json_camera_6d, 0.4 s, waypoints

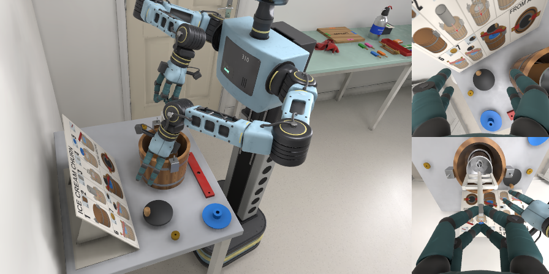R -142 -123 1002, -44 76 48, 38 64 -67, 1, tips 18 -7 130, 19 10 131, -19 5 130, -19 -4 131. L -173 94 957, -46 74 49, 9 -51 85, 100, tips 19 58 131, 19 -58 131, -19 -58 131, -19 59 131. Base. Camera 952, 12 -74 -66
{"right": {"position": [-0.142, -0.123, 1.002], "rotation": [0.812, 0.113, 0.573, 0.380, 0.643, -0.665], "gripper": 0.001, "thumb": [0.018, -0.007, 0.130], "index": [0.019, 0.010, 0.131], "middle": [-0.019, 0.005, 0.130], "ring": [-0.019, -0.004, 0.131]}, "left": {"position": [-0.173, 0.094, 0.957], "rotation": [-0.886, -0.433, -0.168, 0.089, -0.513, 0.854], "gripper": 0.100, "thumb": [0.019, 0.058, 0.131], "index": [0.019, -0.058, 0.131], "middle": [-0.019, -0.058, 0.131], "ring": [-0.019, 0.059, 0.131]}, "base": [0.000, 0.000, 0.000]}

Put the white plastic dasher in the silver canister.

{"right": {"position": [-0.154, -0.054, 1.066], "rotation": [0.815, 0.109, 0.569, 0.382, 0.637, -0.670], "gripper": 0.000, "thumb": [0.018, 0.020, 0.113], "index": [0.019, -0.032, 0.096], "middle": [-0.019, -0.032, 0.098], "ring": [-0.019, 0.036, 0.096]}, "left": {"position": [-0.174, 0.094, 0.957], "rotation": [-0.886, -0.433, -0.168, 0.089, -0.513, 0.854], "gripper": 0.100, "thumb": [0.019, 0.059, 0.131], "index": [0.019, -0.058, 0.131], "middle": [-0.019, -0.058, 0.131], "ring": [-0.019, 0.058, 0.132]}, "base": [0.000, 0.000, 0.001]}
